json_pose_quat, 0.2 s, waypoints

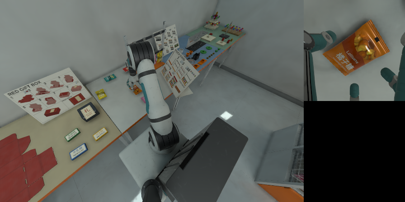R 615 -217 62, 0 0 -100, 2 100 0, 98, tips 0 -57 147, 111 -36 131, 33 46 146, -33 46 146, -112 -36 129. Base. Camera -4 136 799, 42 -39 -82, -68 -73 0
{"arm": {"position": [0.615, -0.217, 0.062], "rotation": [0.000, 0.012, 1.000, 0.001], "gripper": 0.098, "thumb": [0.000, -0.057, 0.147], "index": [0.111, -0.036, 0.131], "middle": [0.033, 0.046, 0.146], "ring": [-0.033, 0.046, 0.146], "little": [-0.112, -0.036, 0.129]}, "base": [0.000, 0.000, 0.000]}

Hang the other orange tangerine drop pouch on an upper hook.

{"arm": {"position": [0.615, -0.218, 0.062], "rotation": [0.000, 0.012, 1.000, 0.000], "index": [0.114, -0.037, 0.128], "middle": [0.034, 0.046, 0.146], "little": [-0.113, -0.036, 0.129]}}
